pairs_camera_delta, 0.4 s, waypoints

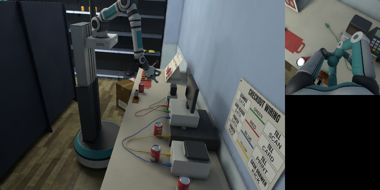R 113 -139 1488, 54 53 65, -29 85 -45, 35, tips 0 16 121, 19 -10 106, 23 31 147, 13 -17 88, -37 -12 147. Base. Camera 760, 5 -88 -46

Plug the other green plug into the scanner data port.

position x=+85 y=+43 z=+111 rotation rx=-0.4 ry=-7.9 rz=-4.1 grip=+1 thumb thumb_x=+0 thumb_y=+2 thumb_z=-2 index index_x=+0 index_y=+0 index_z=-1 middle middle_x=+0 middle_y=+0 middle_z=+0 ring ring_x=-1 ring_y=+0 ring_z=+2 little little_x=+0 little_y=+0 little_z=+0 | base forward=+0 left=+0 turn_left=+0.0
